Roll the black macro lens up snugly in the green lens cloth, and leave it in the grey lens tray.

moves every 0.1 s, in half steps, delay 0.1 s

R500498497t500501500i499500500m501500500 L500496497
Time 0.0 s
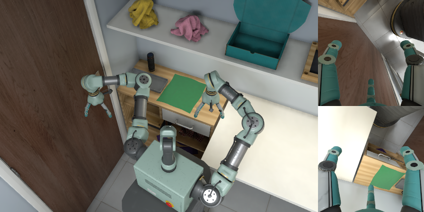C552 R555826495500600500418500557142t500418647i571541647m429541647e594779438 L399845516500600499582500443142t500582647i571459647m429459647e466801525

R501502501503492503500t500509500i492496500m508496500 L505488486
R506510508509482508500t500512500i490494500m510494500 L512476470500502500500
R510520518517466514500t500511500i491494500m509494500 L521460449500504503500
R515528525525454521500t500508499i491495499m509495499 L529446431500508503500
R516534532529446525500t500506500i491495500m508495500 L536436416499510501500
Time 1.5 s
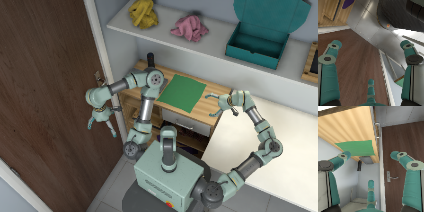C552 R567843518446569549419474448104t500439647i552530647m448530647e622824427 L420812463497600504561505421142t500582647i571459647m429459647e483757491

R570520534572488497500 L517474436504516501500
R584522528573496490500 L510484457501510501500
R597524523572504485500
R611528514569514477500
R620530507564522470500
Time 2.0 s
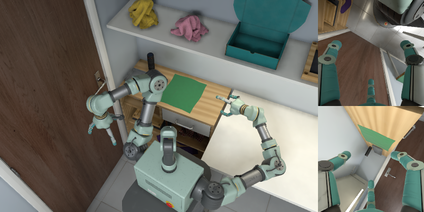C552 R587847525449538577420514441105t500439647i552530647m448530647e627846414 L423809454497600506555507417142t500582647i571459647m429459647e486752482

R629534495557528463500
R631536484548534461500
R632540474538538457500
R629544466531540455500
R626544457521540454500 L499498499
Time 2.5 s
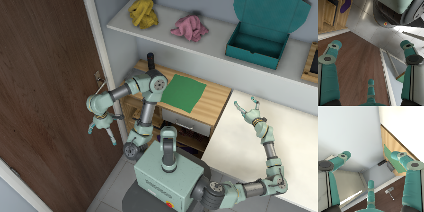C552 R618856522481517597421556474105t500439647i552530647m448530647e629859397 L423809454497600506555507417142t500582647i571459647m429459647e486752482

R620548449516540454500
R616544442509540453500
R606546438503538456500
R589538444500532462500
R568530454498526470500
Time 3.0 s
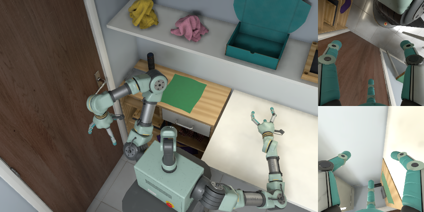C552 R644866510514512598442581499105t500439647i552530647m448530647e626871383 L423809454497600506555507417142t500582647i571459647m429459647e486752482

R545518471499518480500
hold
hold
hold
hold
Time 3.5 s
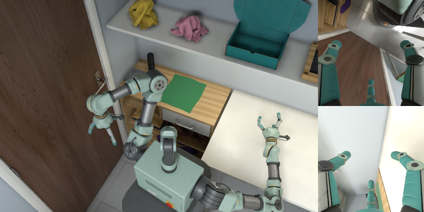C552 R650869506522510597449586503105t500439647i552530647m448530647e624875381 L423809455497600506555507417142t500582647i571459647m429459647e486752482

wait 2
R496494499 L496498499
L494498497
R496494499
R496496499
hold
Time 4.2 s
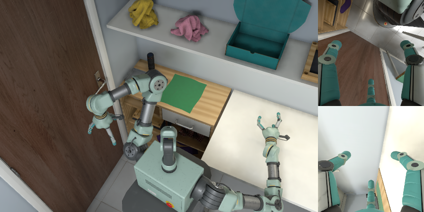C552 R650869506522510597449586503105t500439647i552530647m448530647e624875381 L422808454497600506555507417142t500582647i571459647m429459647e485752482

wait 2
B501501503
B503505510
B506510521
B509515533
B513520544
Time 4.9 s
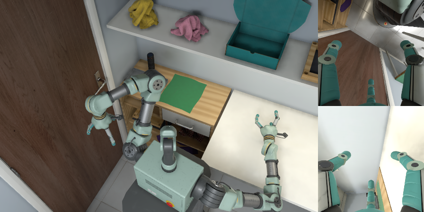C552 R644869515518510598449586501105t500439647i552530647m448530647e623875393 L419808453496600506559507419142t500582647i571459647m429459647e479752486

B515524554
B517528562
B519532569
B520535574
B520536578
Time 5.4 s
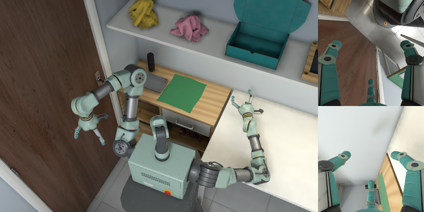C552 R607869560496510599450586489105t500439647i552530647m448530647e612875438 L401808451495600505575507434142t500582647i571459647m429459647e451752495

B521537580
B521537581
B521537579
B520535576
B519532571
